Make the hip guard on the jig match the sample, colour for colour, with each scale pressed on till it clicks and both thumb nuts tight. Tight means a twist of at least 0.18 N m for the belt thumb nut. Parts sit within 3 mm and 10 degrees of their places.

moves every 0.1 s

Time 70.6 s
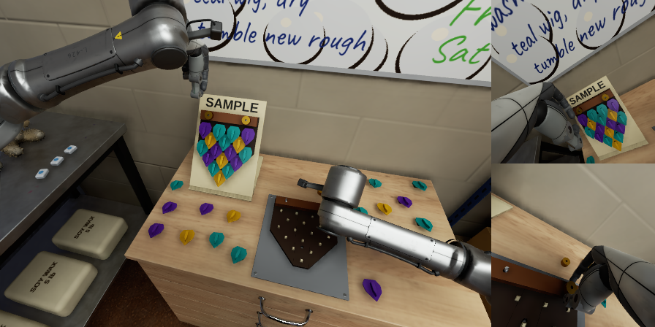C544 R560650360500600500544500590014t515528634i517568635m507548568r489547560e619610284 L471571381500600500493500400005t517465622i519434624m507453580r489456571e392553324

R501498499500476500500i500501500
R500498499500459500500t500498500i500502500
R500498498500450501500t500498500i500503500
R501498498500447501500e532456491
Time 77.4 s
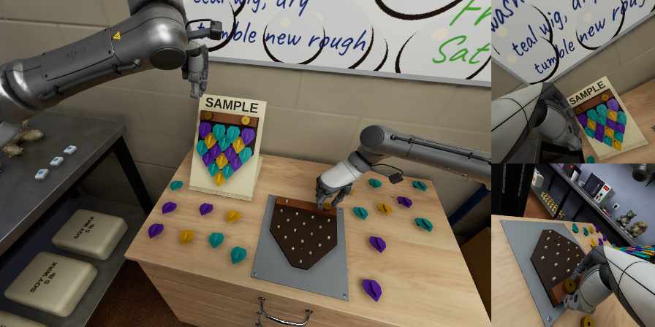C544 R560650359500600502407500463016t515527634i517572635m508547572r489545564e627571299 L471570380500600500493500400005t517465622i519434624m507453580r489456571e392553324

R499500500499446499500e455508538
R500502502499446498500
R501502501499447498500e455497532
R501500499499461498500
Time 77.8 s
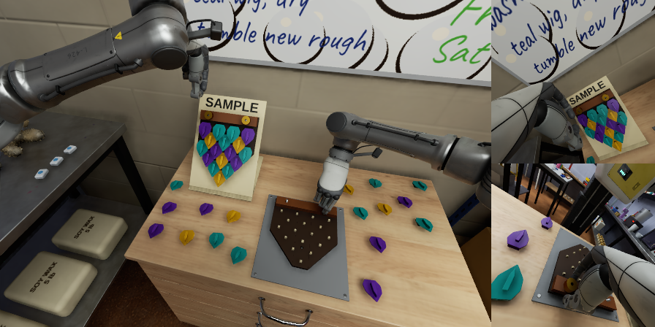C544 R560651359498600501460500408017t515527634i516574635m508547574r489545566e610573312 L471571381500600500493500400005t517465622i519434624m507453580r489456571e392553323

R501498498499482498500
hold
hold
hold
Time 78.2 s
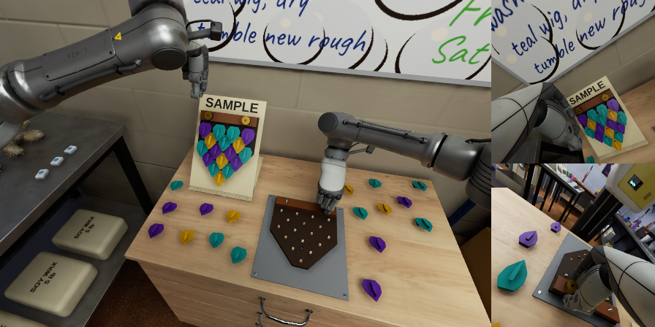C544 R560651359499600500468500405017t515527634i516572635m508547574r489545566e606572315 L471571381500600500493500400005t517465622i519434624m507453580r489456571e392553323

hold
hold
hold
Rt500501500i500499500m499500503r500499503
R500499499500501500500t501504500i500501500m499500506r500499506
